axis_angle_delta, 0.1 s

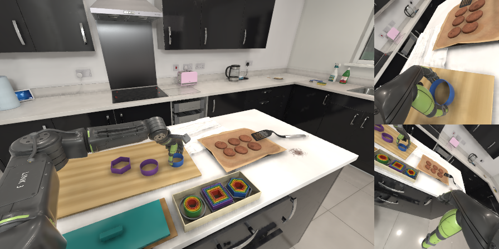R 449 -230 1198, 0 0 -100, 76 65 0, 96, tips 15 -12 123, 21 106 124, 4 106 125, -13 107 122, -28 104 102. L 549 380 989, 0 1 -100, -99 -16 0, 64, tips 15 -6 125, 24 -86 126, 6 -85 125, -10 -40 66, -21 -39 60. Base. Camera 101 48 1439, 76 46 -46, 52 -86 0

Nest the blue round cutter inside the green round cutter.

right position: 0.0 0.0 0.0; thumb: 0.0 0.0 0.0
left position: 0.0 0.0 0.0; gripper: 4.9; thumb: 0.0 -0.7 0.0; index: 0.0 0.2 0.0; middle: 0.0 0.3 0.0; ring: 0.0 0.0 -0.3; little: 0.0 0.0 -0.2
base: 0.0 0.0 0.0
